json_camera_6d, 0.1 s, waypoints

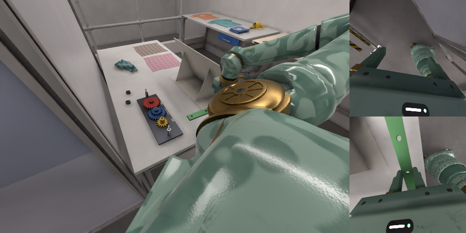R 212 -55 603, 1 67 75, 44 66 -60, 28. L -489 383 38, 0 66 75, 47 -66 59, 110. Base. Head -62 48. Camera 1383, 0 -67 -74
{"right": {"position": [0.212, -0.055, 0.603], "rotation": [0.896, -0.340, 0.286, 0.444, 0.664, -0.601], "gripper": 0.028}, "left": {"position": [-0.489, 0.383, 0.038], "rotation": [-0.884, -0.350, 0.311, 0.468, -0.660, 0.587], "gripper": 0.110}, "base": [0.000, 0.000, 0.000], "head": [-1.083, 0.838]}

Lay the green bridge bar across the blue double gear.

{"right": {"position": [0.184, -0.058, 0.603], "rotation": [0.949, -0.243, 0.200, 0.314, 0.704, -0.637], "gripper": 0.015}, "left": {"position": [-0.489, 0.383, 0.038], "rotation": [-0.884, -0.349, 0.312, 0.467, -0.657, 0.592], "gripper": 0.110}, "base": [0.000, 0.001, 0.000], "head": [-1.080, 0.837]}
